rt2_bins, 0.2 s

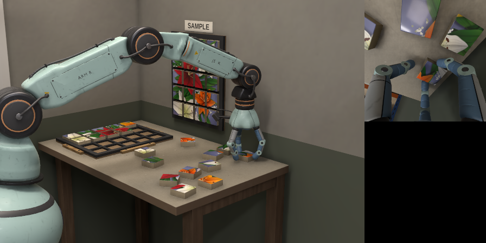R 611 -194 21, 0 1 -100, 100 0 0, 54, tips 0 -33 146, 32 17 147, -32 18 147. Base. Camera -568 -1231 542, 64 72 -26, 75 -67 -1

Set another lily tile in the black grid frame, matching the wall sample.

0 128 128 128 128 128 128 189 128 129 128 126 126 127 130 127 127 128 128 128
